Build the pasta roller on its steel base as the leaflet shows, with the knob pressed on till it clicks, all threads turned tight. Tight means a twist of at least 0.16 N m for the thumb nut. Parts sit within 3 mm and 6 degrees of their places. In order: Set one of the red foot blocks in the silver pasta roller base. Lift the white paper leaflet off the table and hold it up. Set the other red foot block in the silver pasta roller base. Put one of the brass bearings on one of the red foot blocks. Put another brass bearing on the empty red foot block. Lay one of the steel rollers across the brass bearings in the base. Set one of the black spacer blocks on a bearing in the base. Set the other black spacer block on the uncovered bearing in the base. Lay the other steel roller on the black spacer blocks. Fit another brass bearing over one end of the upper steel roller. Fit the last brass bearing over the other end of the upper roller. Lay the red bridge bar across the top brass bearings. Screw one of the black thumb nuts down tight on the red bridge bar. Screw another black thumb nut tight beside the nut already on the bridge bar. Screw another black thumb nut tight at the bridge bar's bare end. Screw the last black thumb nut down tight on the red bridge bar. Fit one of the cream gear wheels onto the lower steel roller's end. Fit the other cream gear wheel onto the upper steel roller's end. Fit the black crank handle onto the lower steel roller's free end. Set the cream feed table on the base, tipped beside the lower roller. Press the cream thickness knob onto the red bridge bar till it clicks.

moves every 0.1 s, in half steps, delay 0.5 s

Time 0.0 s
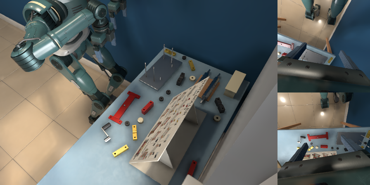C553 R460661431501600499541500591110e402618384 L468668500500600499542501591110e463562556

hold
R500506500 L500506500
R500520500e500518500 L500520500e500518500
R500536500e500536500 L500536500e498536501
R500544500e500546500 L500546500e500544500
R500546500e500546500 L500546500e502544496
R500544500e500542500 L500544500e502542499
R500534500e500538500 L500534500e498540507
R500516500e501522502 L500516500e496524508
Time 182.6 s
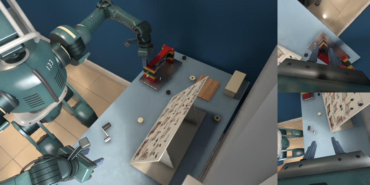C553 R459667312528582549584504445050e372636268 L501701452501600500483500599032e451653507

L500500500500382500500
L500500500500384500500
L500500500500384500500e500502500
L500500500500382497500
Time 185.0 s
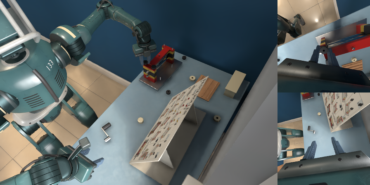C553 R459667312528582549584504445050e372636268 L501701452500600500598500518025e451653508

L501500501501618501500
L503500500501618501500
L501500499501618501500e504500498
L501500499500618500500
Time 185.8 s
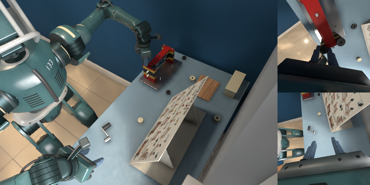C553 R459667312528582549584504445050e372636268 L501701453500600500487500401025e450653508

L501500499501618501500e504500498
L501500499501618501500
L500498497500618500500
L500498497500618500500e501500499
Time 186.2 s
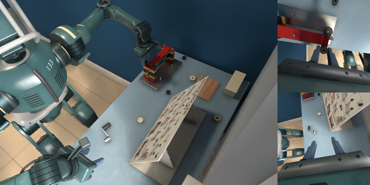C553 R459667312528582549584504445050e372636268 L501701453500600500415500448025e450653508

L500498497500618500500
L500498497499618501500e500504500
L499498499500618503500
L499498499501618501500
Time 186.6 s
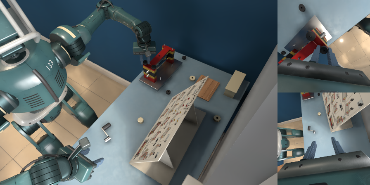C553 R459667312528582549584504445050e372636268 L501701453500600500403500523025e450653508

L499498499501618501500e504500498
L499498499501618501500
L499498499501610501500
L499498499501568501500
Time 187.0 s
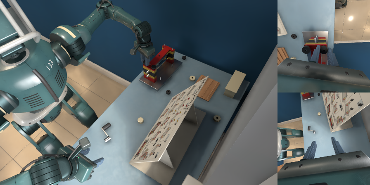C553 R459667312528582549584504445050e372636268 L502701453501600500467501595025e450653508

L500498500500524500500
hold
hold
L500498500500450500510e503504497
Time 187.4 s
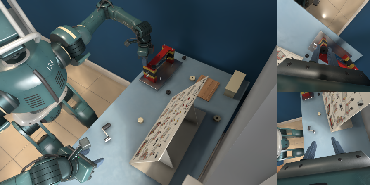C553 R459667312528582549584504445050e372636268 L501701452500600500551500586025e451653508

L500498500500400500507
L500500500501384499500e501504499
L499502501500382500500
L500500500500382500500
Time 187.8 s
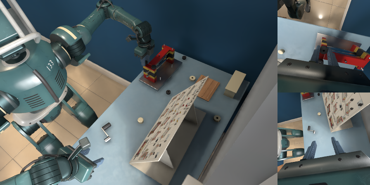C553 R459667312528582549584504445050e372636268 L501701452500600500560500580025e451652508

L500500500500382500500e500502500
L499500499500382500500
L500500500499382499500
L500500500500384500500e500502500
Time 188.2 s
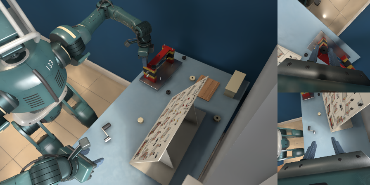C553 R459667312528582549584504445050e372636268 L501701452501600500495500600032e451653508

L500498500500382500500
L500500500501382499500
L500500500501382499500e500502500
L500500500499382499500
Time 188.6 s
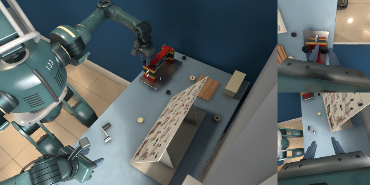C553 R459667312528582549584504445050e372636268 L501701452500600500419500558032e451653508

L500500500499382499500
L500500500500384500500e499504501
L501500499500384500500
L500500500500382500500
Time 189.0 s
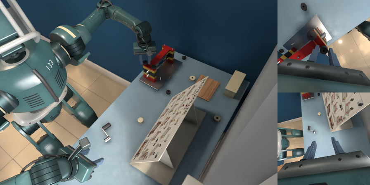C553 R459667312528582549584504445050e372636268 L501701453500600500404500473032e451653507

L499500501500382500500e501500499
L500500500500382500500
L500500500500382500500
L500500500501382499500e501502499
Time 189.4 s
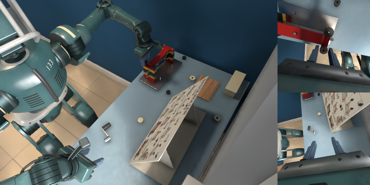C553 R459667312528582549584504445050e372636268 L501701452500600500460500408032e451653507

L500500500501382499500
L500500500500384500500
L500500500500384500500e500504500
L500500500500382500500
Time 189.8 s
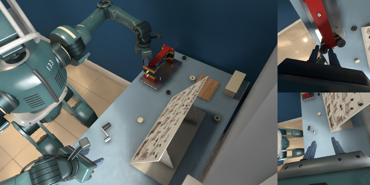C553 R459667312528582549584504445050e372636268 L501701453500600500556500417032e451653508

L500500500499398499482
L500500500500482500500
L500500500500570500500e503504497
L500500500500610500500
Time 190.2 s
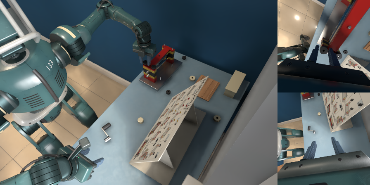C553 R459667312528582549584504445050e372636268 L501701453500600500598500480032e451653507

L500500500500618500500
L500500500500618500500e503498497
L500500500500618500500
L500500500500618500500e503502497
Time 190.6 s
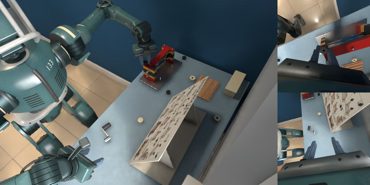C553 R459667312528582549584504445050e372636268 L501701453500600500600500508025e451653508

L500500500501618501500
L500498500501618501500
L501498499501618501500e504502498
L501498499500616500500
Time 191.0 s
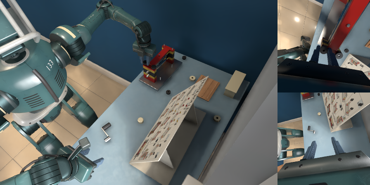C553 R459667312528582549584504445050e372636268 L501701453501600500576499436025e450653508

L501498499500618500500
L501498499500618500500e500500500
L501498499500618500500
L501498499500618500500
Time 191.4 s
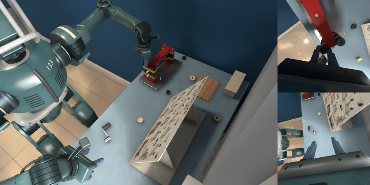C553 R459667312528582549584504445050e372636268 L501701453500600500498500400025e451653508

L501498499500618500500e501504499
L501498499500618500500
L501498499500618500500
L501498499500618500500e500502500
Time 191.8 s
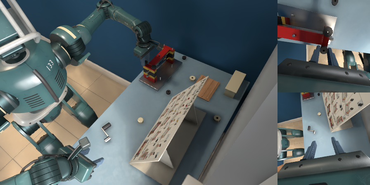C553 R459667312528582549584504445050e372636268 L501701453500600500415500448025e451653508

L500498497500618500500
L500498497501618501500
L499498499501618501500e504498498
L500498500500618500500
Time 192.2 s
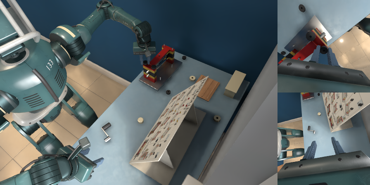C553 R459667312528582549584504445050e372636268 L501701453500600500406501534025e450653508

L500498500501618501500e500506500
L500498500501618501500
L500498500500600500510
L500498500500518500507
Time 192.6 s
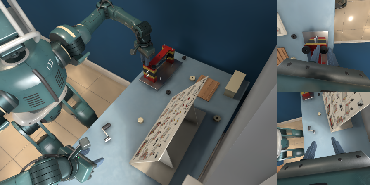C553 R459667312528583549584504445050e372636268 L501701453500600500457500590025e450653508

L499498499500430500500e500502500
L500500500500390500500
L500500500500384500500
L500500500500382500500e500504500
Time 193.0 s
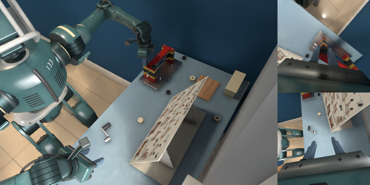C553 R459667312528582549584504445050e372636268 L501701453500600500542500591025e450653508

L500500500500382500500
L500500500500382500500
L500500500500382500500e499504501
L500500500500382500500
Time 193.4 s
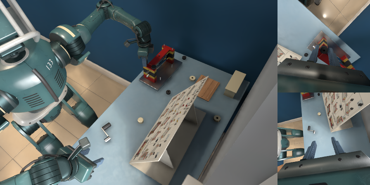C553 R459667312528582549584504445050e372636268 L501701453501600500494500600032e450652508

L500500500500382500500
L500500500500382500500e497500503
L500500500500384500500
L500500500501384499500
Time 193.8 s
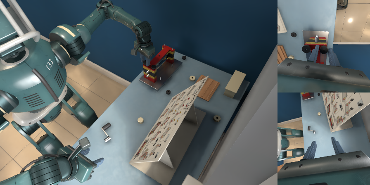C553 R459667312528582549584504445050e372636268 L501701452500600500413500549032e451653507

L500500500501382499500e500502500
L500500500499382499500
L500500500499382499500
L500500500500382500500e501504499
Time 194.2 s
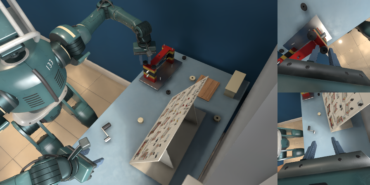C553 R459667312528582549584504445050e372636268 L501701452500600500404500473032e451653507

L500500500500382500500
L500500500500382500500
L497500500500384500500e501500499
L500500500501384499500
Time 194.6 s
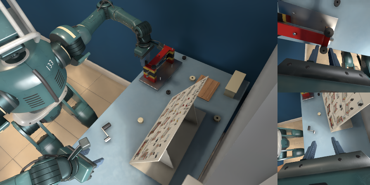C553 R459667312528582549584504445050e372636268 L501701453500600500460500408032e451653508

L500500500500382500500
L500500500500382500500e501502499
L500500500500382500500
L500500500500382500500
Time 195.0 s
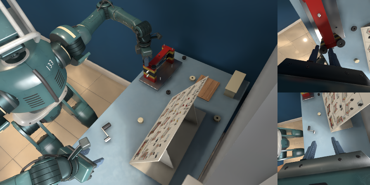C553 R459667312528582549584504445050e372636268 L501701452500600500556500417032e451653508

L500500500500390500500e501502499
L500500500500432500500
L500500500500476500500
hold
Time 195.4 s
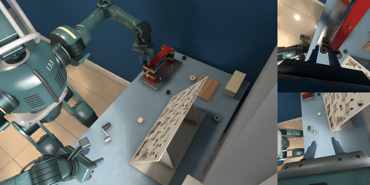C553 R459667312528582549584504445050e372636268 L501701452500600500598500481032e451653508

hold
L500500500500550500482
L500500500500600500500e501500499
L500500500500616500500
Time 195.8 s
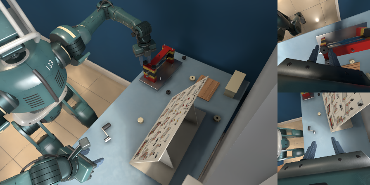C553 R459667312528582549584504445050e372636268 L501701453500600500590500543032e451653507

L500500500500618500500
L500500500500618500500e501500499
L500500500500618500500
L500500500500618500500e503502497
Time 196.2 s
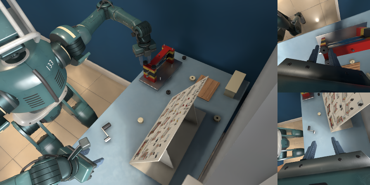C553 R459667312528582549584504445050e372636268 L501701453500600500598500519026e451653508

L500500500500618500500
L500500500500618500500e503500497
L500500500501618501500
L500500500501618501500e500504500
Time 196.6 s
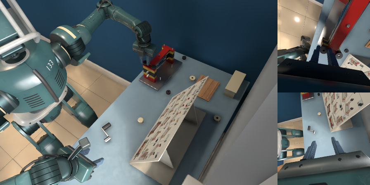C553 R459667312528582549584504445050e372636268 L501701453500600500577500436025e450653508

L500500500501618501500
L500500500500618500500
L500500500500618500500e501500499
L501500499501618501500
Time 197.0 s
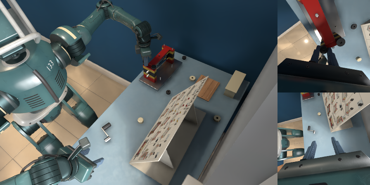C553 R459667312528582549584504445050e372636268 L501701453501600500498500400025e450653508

L501500499501618501500
L500500500500616500500e501500499
L500500500500616500500
L500500500500618500500e497504500
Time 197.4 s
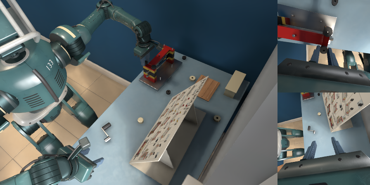C553 R459667312528582549584504445050e372636268 L501701453500600499421500439025e450653508

L501500499500618500500
L501498499501618501500
L500498500501618501500e500506500
L500498500501618501500
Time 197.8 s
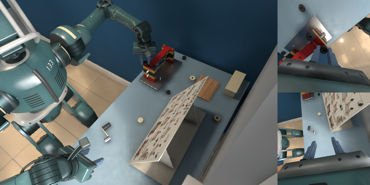C553 R459667312528582549584504445050e372636268 L501701453500600500403500523025e451653508

L500498500501618501500
L500498500501618501500
L500498500501602501510e505500497
L500498500501520501507
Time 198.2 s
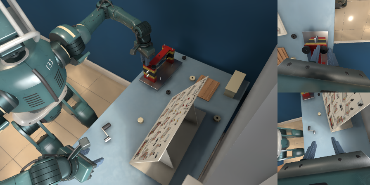C553 R459667312528582549584504445050e372636268 L501701453501600500457500590025e450653508

L500500500500430500500
L500500500500390500500e500502500
L500500500500384500500
L500500500500384500500
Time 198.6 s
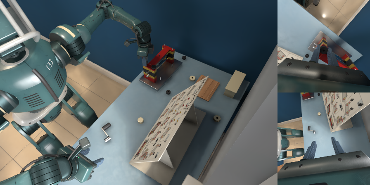C553 R459667312528582549584504445050e372636268 L501701453501600500542500591026e450653508

L500500500500384500500e500504500
L500502500500382500500
L500500500500382500500
L499500499500384500500e501500499
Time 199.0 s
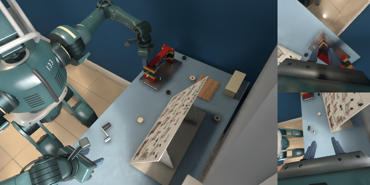C553 R459667312528582549584504445050e372636268 L502701452500600500484500599032e451653508

L500500500500384500500
L500500500501384499500
L500500500501384499500e500504500
L500500500499384499500
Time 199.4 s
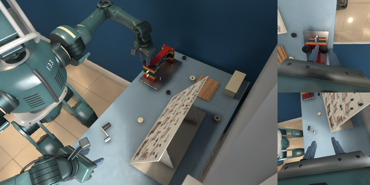C553 R459667312528582549584504445050e372636268 L502701453500600500419500559032e451653507

L499500501499382499500
L499500501500382500500e501500499
L500500500500384500500
L501500499500384500500
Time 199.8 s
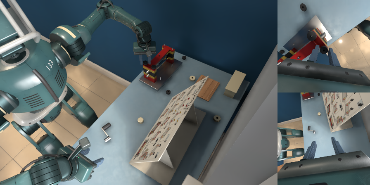C553 R459667312528582549584504445050e372636268 L501701452500600500403500475032e451653507

L500500500500384500500e503502497
L500500500500384500500
L500500500501384499500
L500500500501382499500e501504499
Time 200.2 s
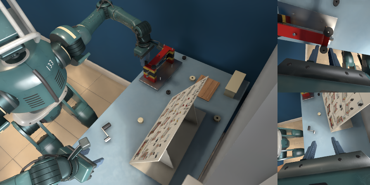C553 R459667312528582549584504445050e372636268 L501701453500600500468500405032e451653508

L500500500500398500482
L500500500500482500500
L500500500500570500500
L500500500500610500500e501500499
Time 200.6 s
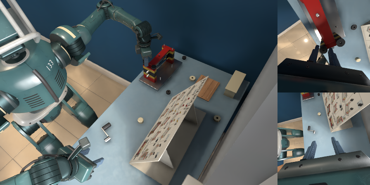C553 R459667312528582549584504445050e372636268 L501701452500600500553500415032e451653508

L500500500499616501500
L500500500499616501500e497504500
L501500499500618500500
L501500499500618500500
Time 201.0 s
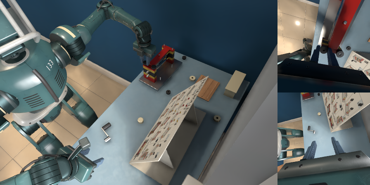C553 R459667312528582549584504445050e372636268 L501701453500600500566500425024e451653508

L501500499500616500500e499506501
L500500500500616500500
L500500500500618500500
L501500499500618500500
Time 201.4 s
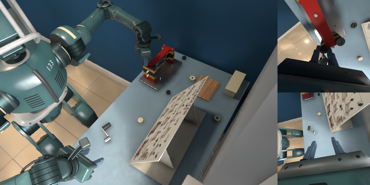C553 R459667312528582549584504445050e372635268 L501701453500600500495500400024e451653507

L501500499500616500500e500502500
L501500499500616500500
L500500500500616500500
L500500500500618500500e503500497
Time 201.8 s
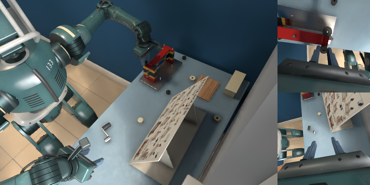C553 R459667312528582549584504445050e372636268 L501701453500600500419500441024e451653508

L500500500501618501500
L501500499501616501500e504504498
L500500500501616501500
L500500500499616501500
